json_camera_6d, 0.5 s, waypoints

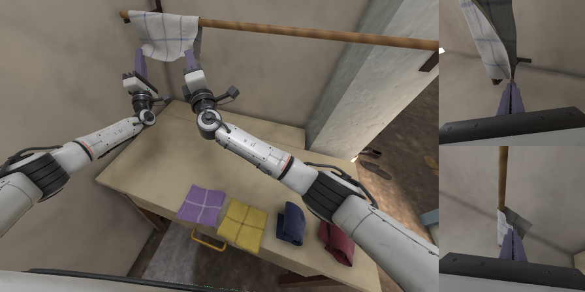R -93 -282 512, -27 -89 38, 13 35 93, 2. L -293 -342 608, -14 -97 18, 20 15 97, 2. Base. Head 6 49. Camera 1356, 0 -66 -75
{"right": {"position": [-0.093, -0.282, 0.512], "rotation": [0.954, -0.300, -0.024, 0.135, 0.353, 0.926], "gripper": 0.002}, "left": {"position": [-0.293, -0.342, 0.608], "rotation": [0.970, -0.170, -0.175, 0.201, 0.148, 0.968], "gripper": 0.002}, "base": [0.000, 0.000, 0.000], "head": [0.099, 0.850]}

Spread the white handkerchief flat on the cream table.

{"right": {"position": [-0.093, -0.282, 0.513], "rotation": [0.954, -0.298, -0.027, 0.134, 0.347, 0.928], "gripper": 0.000}, "left": {"position": [-0.302, -0.338, 0.571], "rotation": [0.985, -0.146, -0.087, 0.133, 0.347, 0.928], "gripper": 0.000}, "base": [0.000, 0.000, 0.000], "head": [0.099, 0.849]}
